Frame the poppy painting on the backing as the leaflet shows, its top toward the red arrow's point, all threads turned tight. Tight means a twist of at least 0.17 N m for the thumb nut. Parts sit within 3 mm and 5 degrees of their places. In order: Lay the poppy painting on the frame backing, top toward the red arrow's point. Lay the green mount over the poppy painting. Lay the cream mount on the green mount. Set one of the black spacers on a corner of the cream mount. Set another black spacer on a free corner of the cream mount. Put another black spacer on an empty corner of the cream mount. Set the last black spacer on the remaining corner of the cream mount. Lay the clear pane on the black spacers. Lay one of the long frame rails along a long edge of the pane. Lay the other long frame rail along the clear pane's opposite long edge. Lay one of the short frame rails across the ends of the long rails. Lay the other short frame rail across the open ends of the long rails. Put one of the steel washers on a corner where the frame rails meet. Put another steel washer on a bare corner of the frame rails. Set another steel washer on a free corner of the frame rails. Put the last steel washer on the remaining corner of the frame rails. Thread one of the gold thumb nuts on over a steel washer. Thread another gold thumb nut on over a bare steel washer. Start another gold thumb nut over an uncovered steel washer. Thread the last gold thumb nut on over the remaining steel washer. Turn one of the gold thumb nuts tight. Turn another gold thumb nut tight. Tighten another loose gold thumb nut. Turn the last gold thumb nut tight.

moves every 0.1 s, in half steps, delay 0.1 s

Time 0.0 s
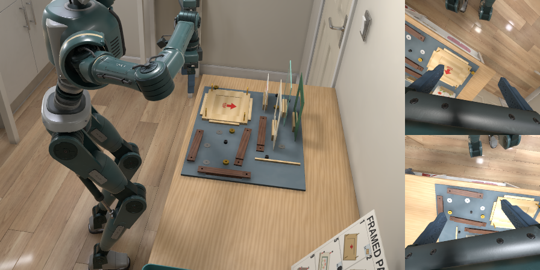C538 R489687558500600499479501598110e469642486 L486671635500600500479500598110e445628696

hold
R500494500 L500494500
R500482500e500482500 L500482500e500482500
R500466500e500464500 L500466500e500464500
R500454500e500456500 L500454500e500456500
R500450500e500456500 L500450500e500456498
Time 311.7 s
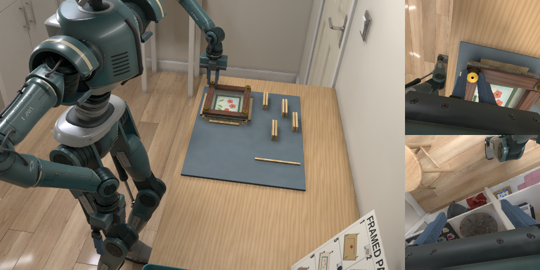C538 R438749446500600500534500594110e389646413 L514736642500600501596500473021e464634672

L500500500500608500500
L500500502500608500500
L500500500500610500500
L500500500500608500500e500504500
L500500500500610498500
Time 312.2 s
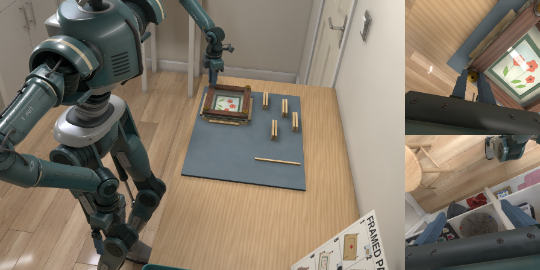C538 R438749446500600500534500594110e389646413 L514736642500600501527501404021e464633672

L500500500500610498500
L500500500502608500500
L500500500502608500500
L500500500500608500500
L500500500500610498500
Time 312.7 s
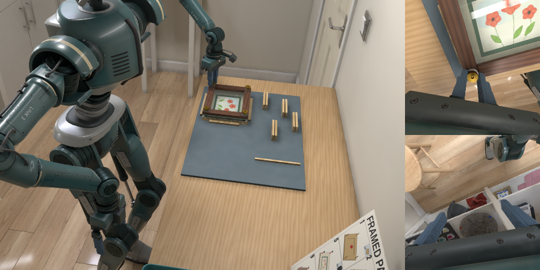C538 R438749446500600500534500594110e390646413 L514736642500600501431501428021e465633672

L500500500500608498500e498500500
L500500500502608500500
L500500500502608500500
L500500500500610500500
L500500500500608500500
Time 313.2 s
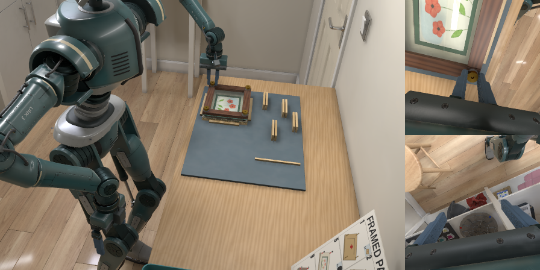C538 R438749446500600500534500594110e390646413 L514736642501600501403500523021e465633671

L500500500500610500500e494502503
L500500500500608500500
L500500500500608500500
L500500500500608498500
L500500500500606498500
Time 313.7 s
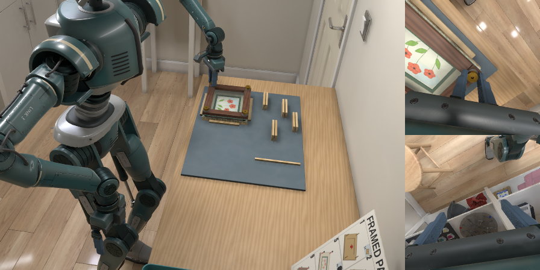C538 R438749446500600500534500594110e390646413 L514736642500600501471499596021e465633672

L500500500502602500500
L500500500502562500500
L500500500500522500500
hold
hold
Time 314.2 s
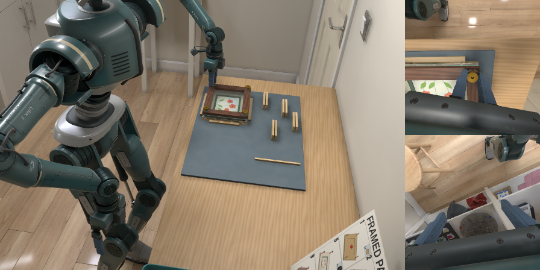C538 R438749446500600500534500594110e390646413 L514736642500600501538499592021e465632671

L500500500500454500510
L500500500500408500509
L500500500500392500500
L500498500500392500500e492506503
L500500500498390500500
